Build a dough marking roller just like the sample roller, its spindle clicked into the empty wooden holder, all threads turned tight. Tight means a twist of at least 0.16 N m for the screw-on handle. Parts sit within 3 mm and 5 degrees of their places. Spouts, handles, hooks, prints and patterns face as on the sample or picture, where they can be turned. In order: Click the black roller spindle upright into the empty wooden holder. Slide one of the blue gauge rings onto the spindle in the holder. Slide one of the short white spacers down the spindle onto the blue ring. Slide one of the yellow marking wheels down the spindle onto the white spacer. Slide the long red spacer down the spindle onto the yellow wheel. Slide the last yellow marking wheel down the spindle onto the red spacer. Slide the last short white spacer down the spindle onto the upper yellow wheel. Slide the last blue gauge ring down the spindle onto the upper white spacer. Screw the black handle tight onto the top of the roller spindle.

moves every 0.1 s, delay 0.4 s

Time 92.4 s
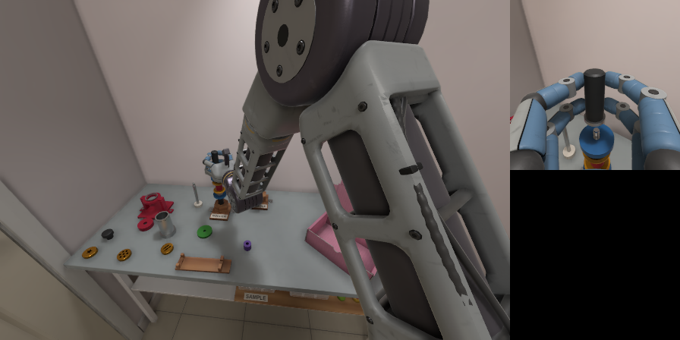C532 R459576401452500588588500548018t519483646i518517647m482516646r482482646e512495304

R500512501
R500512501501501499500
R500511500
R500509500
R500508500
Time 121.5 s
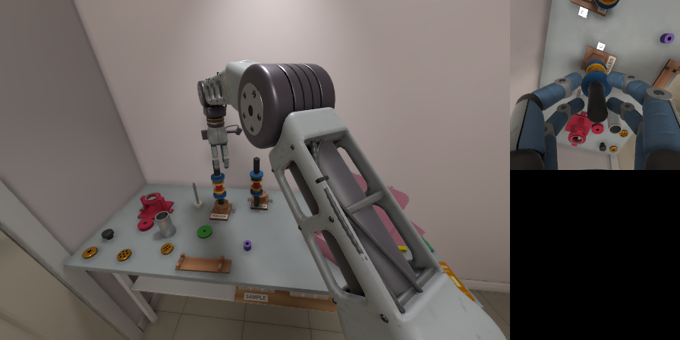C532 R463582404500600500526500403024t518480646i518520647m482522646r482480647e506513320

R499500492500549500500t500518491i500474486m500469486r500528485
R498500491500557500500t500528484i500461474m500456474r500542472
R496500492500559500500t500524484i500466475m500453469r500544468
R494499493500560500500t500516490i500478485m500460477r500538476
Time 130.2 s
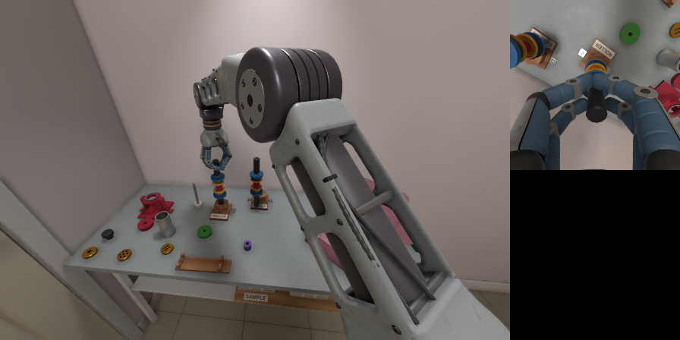C532 R460582398500600500405500470000t518491643i518503642m482519646r482483646e505509316

R492501506500562500500t500528483i500463474m500455470r500545470
R494500508500562500500t500524485i500467475m500454468r500547468
R495500509500562500500t500516490i500478485m500461475r500540475
R497500510501562500500t500509495i500487492m500469483r500533483
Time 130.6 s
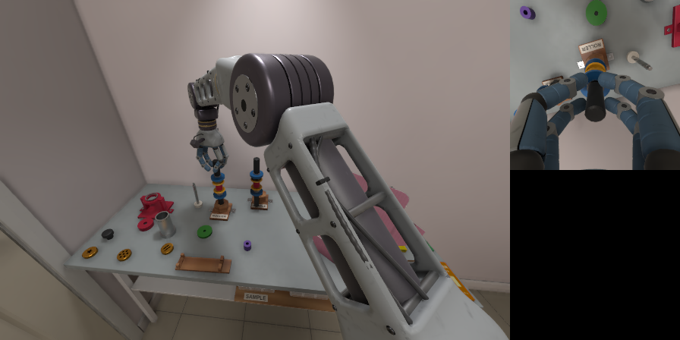C532 R457582399500600500416500554001t518490643i518507642m482517646r482482647e503512317

R499500510501561499500t500502498i500495498m500478490r500524489
R501500510500561499500t500495501i500505502m500487495r500515495
R503500510500561500500t500489504i500513506m500497499r500505499
R505499509501562500500t500491503i500513505
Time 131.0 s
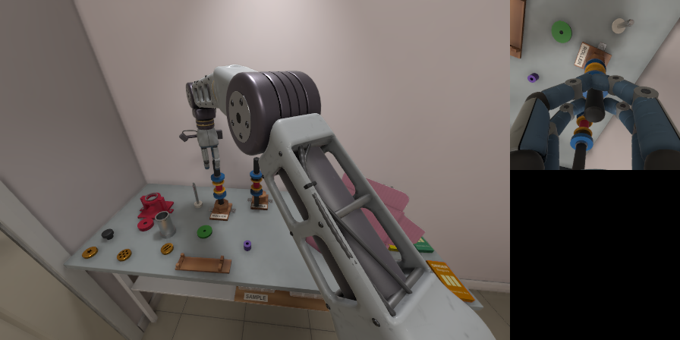C532 R455582402500600500488500599000t518492642i518502640m482516646r482482646e501516320

R506499507501562500500t500500501i500502501m500488496r500514495
R508500506501562499500t500518492i500478488m500470485r500533484
R508500504500560499500t500530483i500461473m500456470r500546469
R508500502500555500500t500525484m500455468r500547467
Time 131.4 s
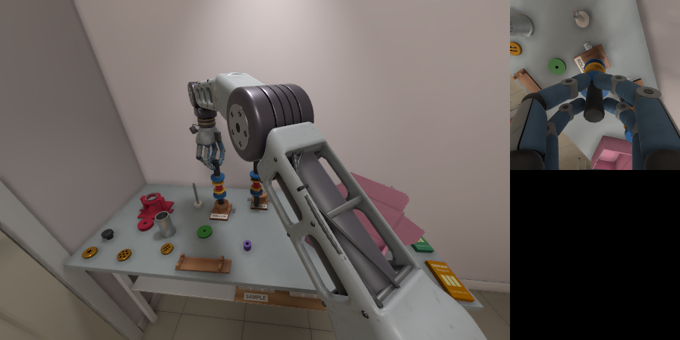C532 R456582406500600500568500573013t518483645i518512644m482517646r482480647e501520323

R507499501501548500500t500518489i500476483m500457472r500544472
R506499500501539500500t500511493i500484490m500464480r500536480
R504499500500530500500t500505497i500492496m500472487r500528487
R503499500500518500500t500498501i500501501m500481493r500519493
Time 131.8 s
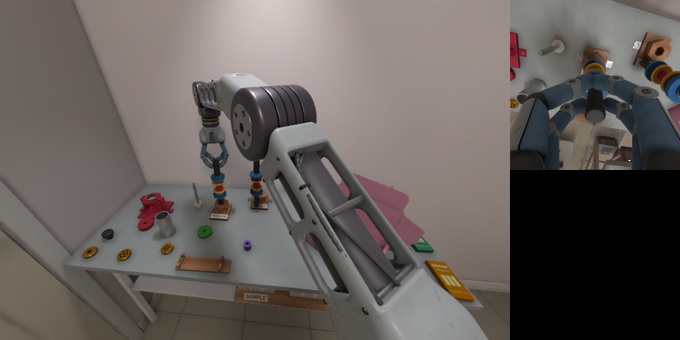C532 R459582407500600500600500498000t518492641i518502639m482517646r482483646e503519324

Rt500492503i500511505m500491497r500509497
Rt500489504i500515506m500495499r500504499
Rt500497501i500504502m500487495r500513495
R500500501t500515493i500481489m500468484r500531484
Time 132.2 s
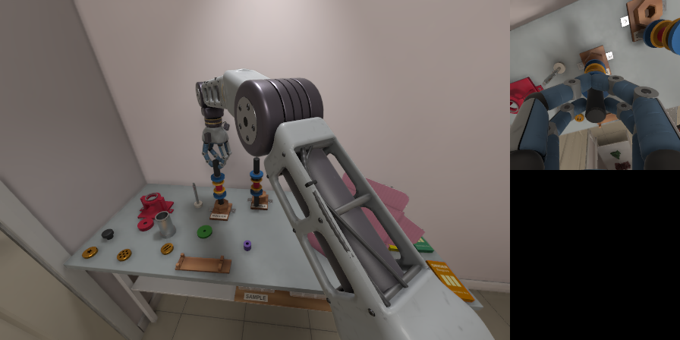C532 R461582407500600500590500456000t518491642i518502640m482518646r482483646e504517323

Rt500529483i500462473m500454469r500545470
Rt500526484i500466475m500453468r500546468
R502499500500508500500t500517490i500477484m500456472r500542473
R503499499500521500500t500510494i500486491m500464480r500534480
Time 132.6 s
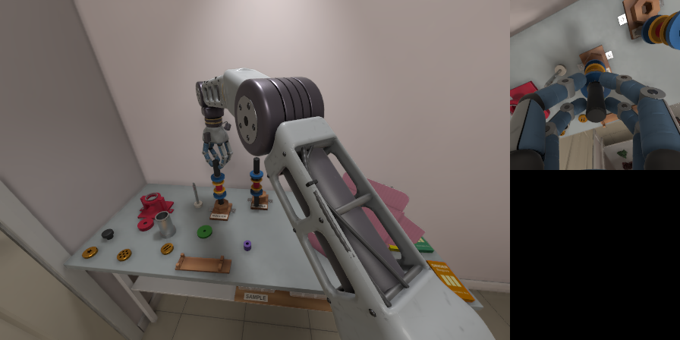C532 R461582407500600500589500454005t518487643i518508642m482519647r482483646e504517323

R504499499500524500500t500504498i500494497m500472487r500526487
R503499499500518500500t500497501i500503502m500481493r500517493
R501499500500509500500t500491504i500512506m500491498r500507498
Rt500489504i500515507m500494499r500504499
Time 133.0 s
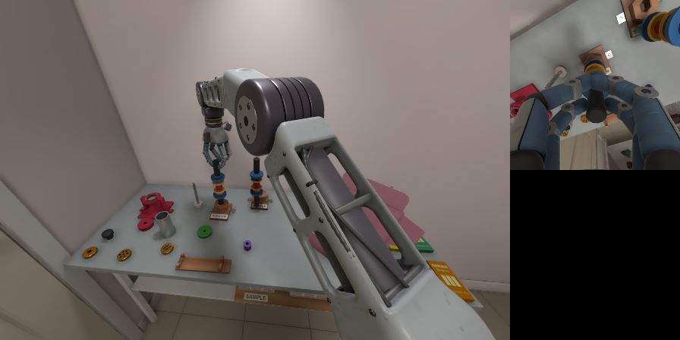C532 R461582406500600500585500448000t518492641i518502639m482518646r482484646e504517323

R500500500500501500500t500499500i500502501m500484494r500514494
Rt500517492i500478487m500466482r500532483
Rt500530482i500461471m500452467r500545468
Rt500525486i500467476
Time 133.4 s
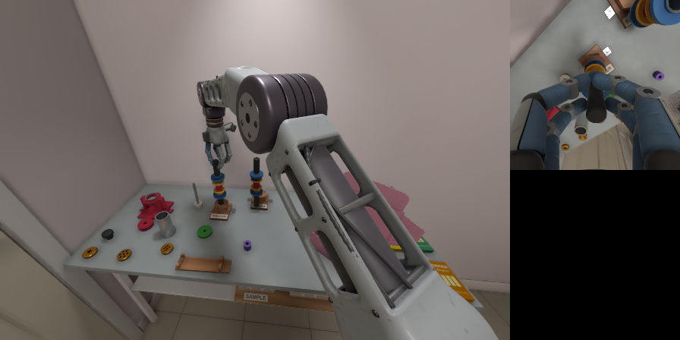C532 R462582406500600500572500431011t518484644i518511644m482519647r482483647e505516322

Rt500517490i500477484m500456471r500542472
Rt500513492i500482488m500460475r500538476
R499499500500499500500t500505497i500492496m500470485r500528486
R499499500500496500500t500490503i500512505m500490496r500508497
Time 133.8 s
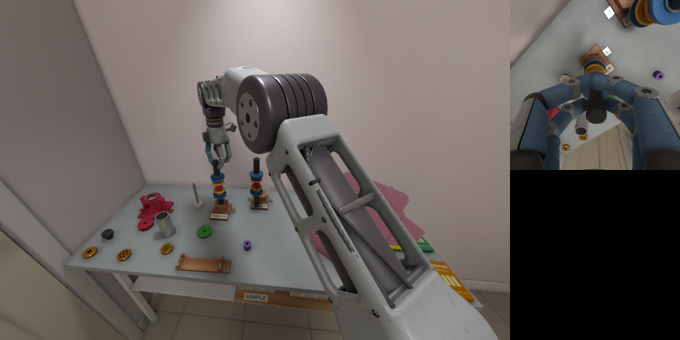C532 R462582406500600500572500430000t518492641i518502639m482518646r482484646e505516322

R498499501500489500500t500481505i500526508m500504500r500494501
R497500502500479500500t500481505i500526508m500506500r500492501
R495500503500464501500t500488503i500518505r500492501
R493501503500451501500t500497501i500506501m500504500r500495500
R492500502500444500500t500501500m500501500r500499500
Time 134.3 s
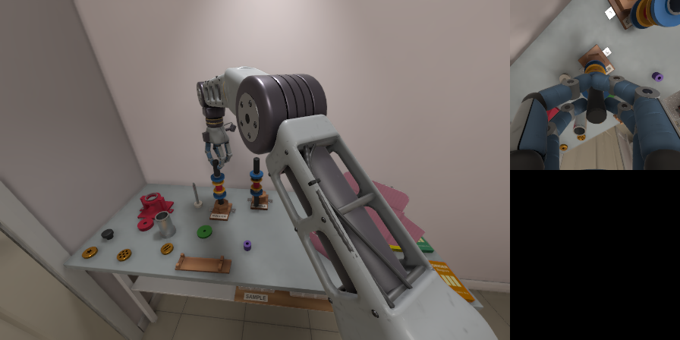C532 R462582406500600500577500436010t518484643i518510643m482519647r482482646e504516322

R491500500500443500500t500502500i500499500
R492500498500443500500i500498500m500499500
R492501496500443500500t500502500
R493500495499443500500
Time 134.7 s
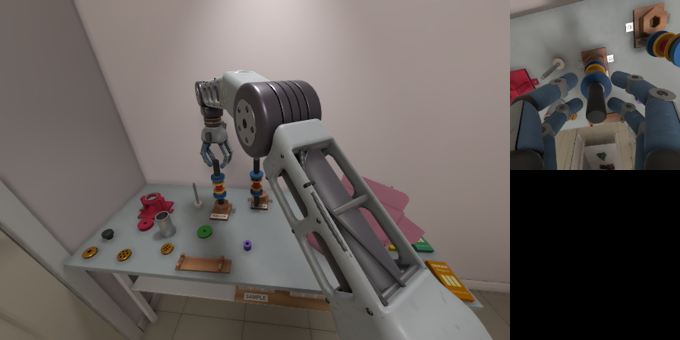C532 R459582407500600500600500493038t518473646i518527647m482525647r482475647e503519323

R494500494499443501500
R496501493499443501500i500499500
R497499492500444501500
R499500492500444500500t500501501i500499500
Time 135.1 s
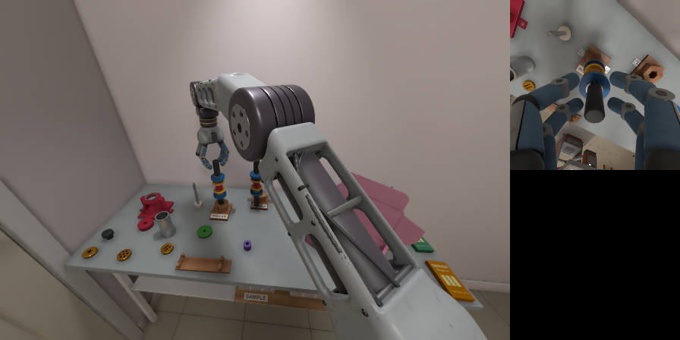C532 R456582406500600500574500568034t518475646i518525647m482524647r482476647e501520323

R500499491500446500500
R501500493500455500500
R501500496500468501500i500499500
R501500498500483500500
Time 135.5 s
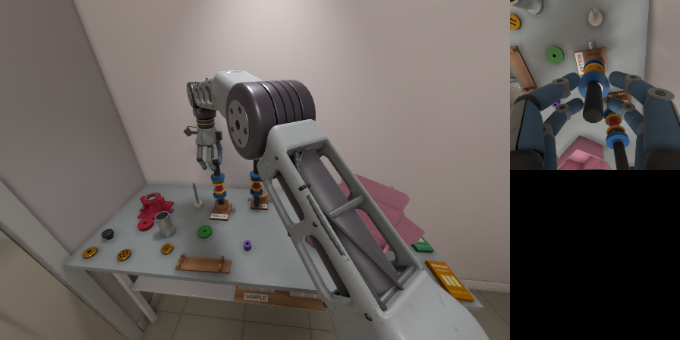C532 R455582403500600500503500600033t518476646i518524647m482524647r482476647e501517321

hold
hold
hold
R500500500499501500500t500503500i500497500m500498500r500502500
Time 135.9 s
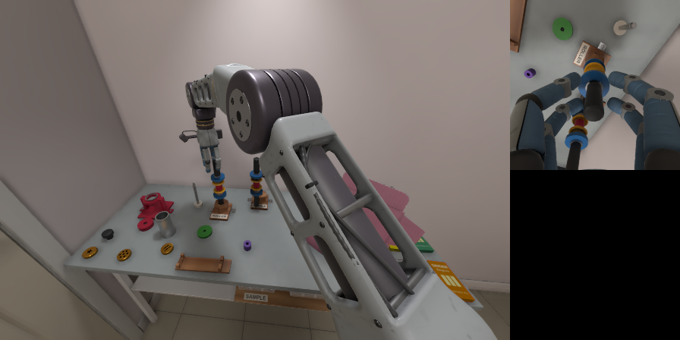C532 R455582401500600500456500590031t518476647i518524647m482524647r482476647e502514319

R500500500499502501500t500506500i500494500m500495500r500505500
hold
R500500500500501500500t500506500i500494500m500495500r500505500
Rt500505500i500495500m500495500r500500499
R500500500500502500500m500495500r500500499
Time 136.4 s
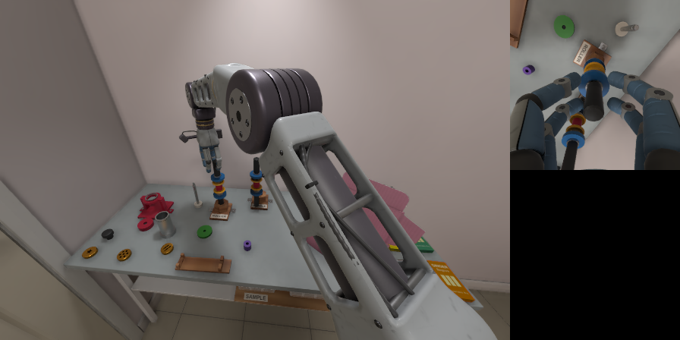C532 R455582401500600500455500590030t518477647i518523647m482524647r482476647e502514319

R499500501500512500500t500504498i500495498m500495498r500507498
R499500503500523500500t500511495i500484493m500484493r500520494
R499500506500536500500t500518491i500474486m500473486r500530487
R500500508501546500500t500517491i500474485m500469484r500532484
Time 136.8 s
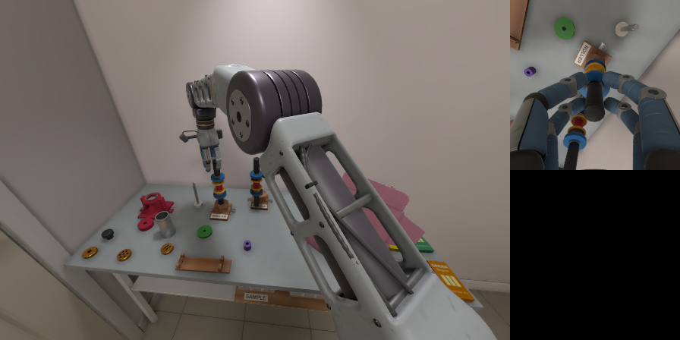C532 R455582401500600499457500590015t518485647i518516647m482518647r482479647e502515319

R500500508501551499500t500510494i500485491m500474487r500528487
R500500508500553500500t500502498i500495498m500484494r500519493
R500500508500553500500t500495501i500505502m500495498r500508497
R500499508501553500500t500493502i500509503m500499500r500505499
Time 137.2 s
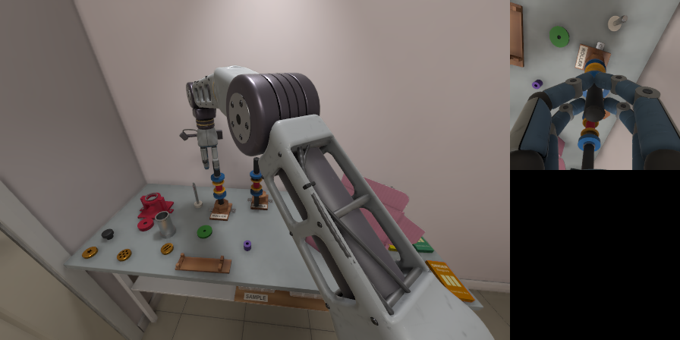C532 R455582402499600499494501600000t518494643i518504642m482516646r482481646e501517321

R500499508502553500500
R504500507501553500500t500501500i500499499m500491497r500512496
R506501504501552500500t500515493i500479489m500473487r500529487
R507501502500552500500t500527485i500464476m500458474r500543474
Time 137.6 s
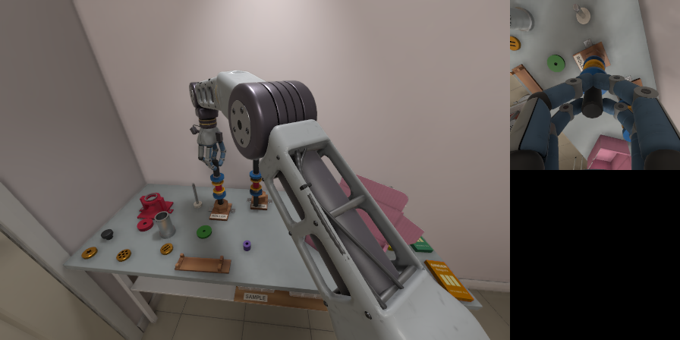C532 R456582405500600499563501578000t518491643i518506643m482515645r482480646e501519323

R507500500500549500500t500525484i500466475m500455469r500546469
R507500499500546500500t500518489i500476484m500461477r500539477
R506500497500539499500t500511493i500485491m500469484r500531484
R504500495500531500500t500505497i500494497m500478491r500521491
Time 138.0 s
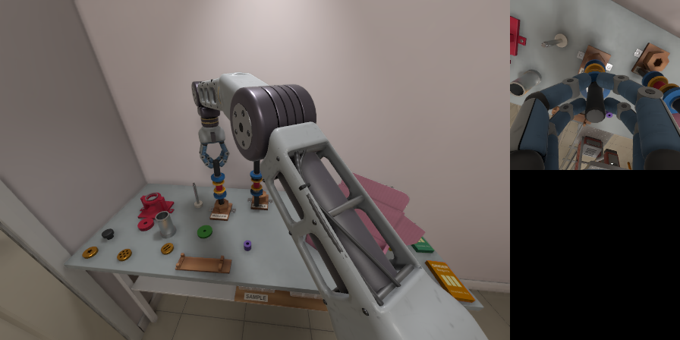C532 R458582407500600501599500515000t518493643i518504641m482517646r482482646e503519323

R501500495499519500500t500498500i500503501m500489496r500512496
Rt500491503i500512505m500498500r500502500
Ri500511504
Rt500499500i500501500m500491497r500510496
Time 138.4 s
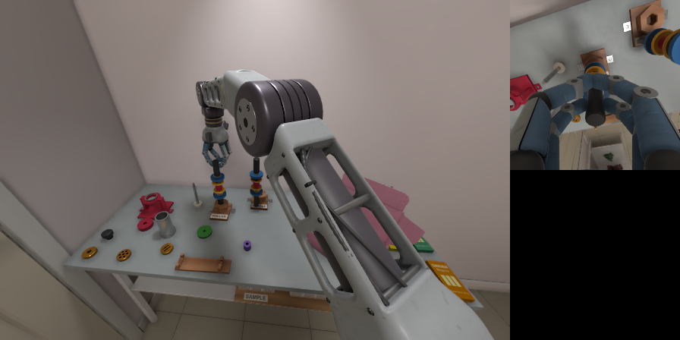C532 R462582408500600501590500456000t518493643i518503641m482515645r482484646e504517323

Rt500516492i500479488m500471486r500528486
Rt500529483i500463474m500457472r500543472
Rt500526484i500466475m500455469r500545469
R498500497500507500500t500517490i500477485m500461476r500538477
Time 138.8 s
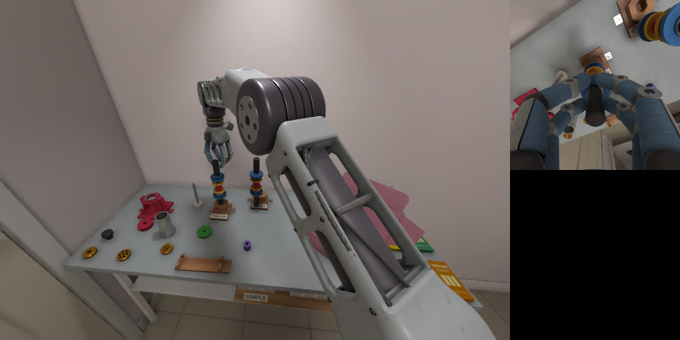C532 R462582407500600500584500446012t518485645i518513645m482518647r482482647e504517323

R500500495500519500500t500510494i500486492m500469484r500530484
R500500495500523500500t500503498i500495498m500478491r500521491
R499500496500518500500t500497501i500504502m500487495r500512496
R497500496500510500500t500491503i500513505m500497499r500502499
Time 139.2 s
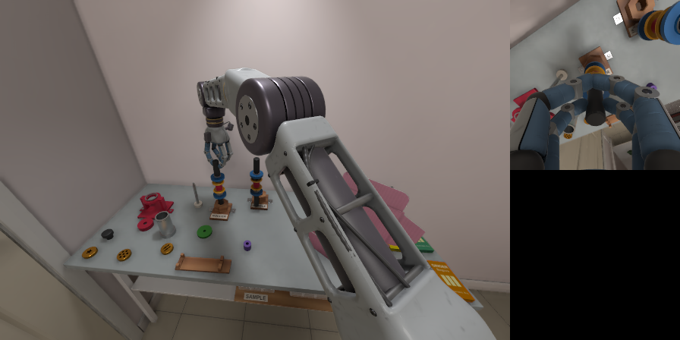C532 R462582407500600500584500445000t518494642i518503640m482516646r482484646e504517323

Ri500512505
Rt500499500i500501501m500488496r500510496
Rt500517492i500477488m500469485r500529486
R498500498t500529483i500461472m500454470r500543472
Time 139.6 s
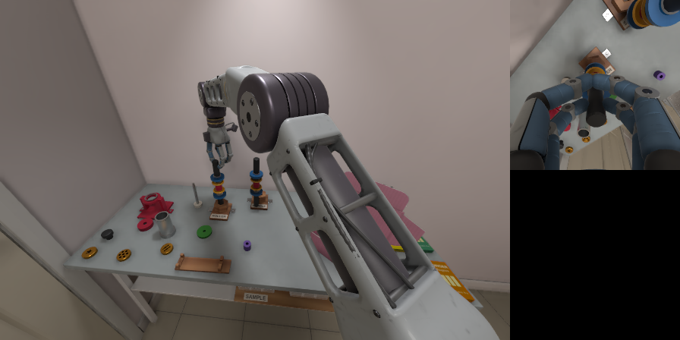C532 R463582406501600501566500425000t518491642i518505641m482517646r482484646e505515322

Rt500526484i500466474m500453468r500544470
Rt500517490i500477484m500459475r500538477
Rt500513492i500481488m500464479r500534480
Rt500504497i500492495m500474487r500524488
